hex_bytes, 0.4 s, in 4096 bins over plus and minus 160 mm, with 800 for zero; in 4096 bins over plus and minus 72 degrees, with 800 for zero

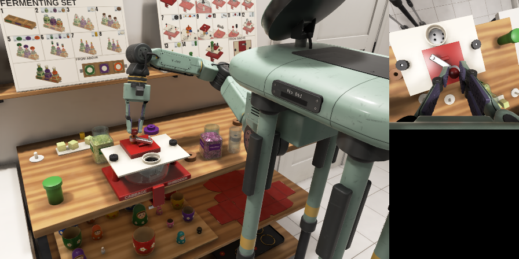R -191 462 948, -5 95 -32, -96 -14 -25, 23. Base. Camera 632, 1 44 90, 100 -3 0

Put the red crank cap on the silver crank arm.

7FF80B84D7F47FE7FBFF4800800800
